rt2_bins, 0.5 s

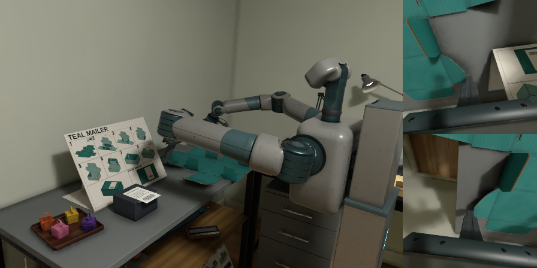R 841 -264 825, 42 4 -91, -14 99 -2, 0. L 791 69 824, 42 7 -91, -15 99 1, 0. Camera -251 1096 1369, 60 -75 -27, -77 -63 5

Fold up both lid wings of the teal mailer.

0 130 116 107 128 128 128 255 127 141 107 128 128 128 254
